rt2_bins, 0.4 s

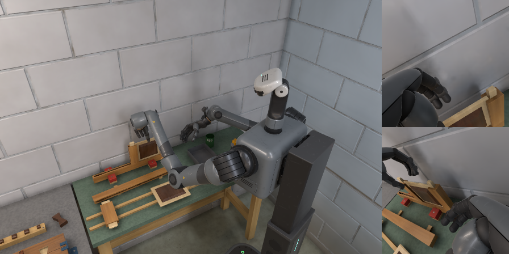R 554 -27 185, -29 81 -51, 93 11 -35, 62, tips 17 7 124, 27 86 124, 6 86 125, -16 86 121. L 705 145 211, -9 -21 -97, -96 29 2, 44, tips 17 -17 123, 26 -77 125, 6 -78 124, -15 -76 121. Base. Camera -376 874 1180, 58 -58 -58, -71 -71 0

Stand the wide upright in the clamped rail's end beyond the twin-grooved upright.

0 128 128 128 128 128 128 90 128 128 128 128 128 128 128 128 128 128 128 128 121 166 155 141 129 182 91 128 131 128 128 125 129 128 126 128 128 122 128 128 128 128
